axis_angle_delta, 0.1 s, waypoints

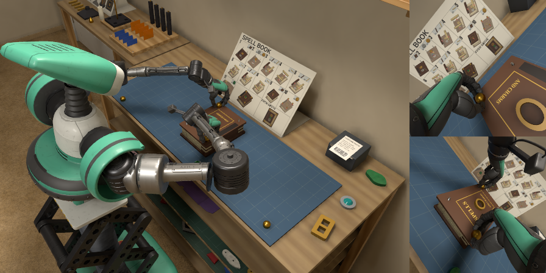R 454 -74 89, -1 -3 -100, 93 37 -3, 18, tips 15 31 124, 23 63 125, 6 66 125, -10 43 56, -22 42 51. L 631 50 89, 0 4 -100, -97 23 1, 19, tips 15 -30 124, 23 -64 125, 6 -64 125, -10 -42 56, -22 -42 51. Base. Camera -193 -859 1081, 46 56 -70, 77 -63 0

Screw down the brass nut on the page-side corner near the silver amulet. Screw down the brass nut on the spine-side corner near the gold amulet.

right position: 0.0 -0.1 0.0; rotation: -0.03 0.00 -1.00 26.0; gripper: 0.4; thumb: 0.1 0.8 -0.2; index: -0.1 -0.4 -0.1; middle: 0.0 -0.6 -0.2; ring: 0.1 -0.1 0.1; little: 0.0 0.0 0.0
left position: 0.1 0.0 0.0; rotation: 0.00 0.00 -1.00 25.5; gripper: 0.5; thumb: -0.1 -0.9 -0.2; index: -0.1 0.6 -0.2; middle: 0.0 0.4 -0.1; ring: 0.0 0.1 0.1; little: 0.1 0.2 0.1
base: 0.0 0.0 0.0
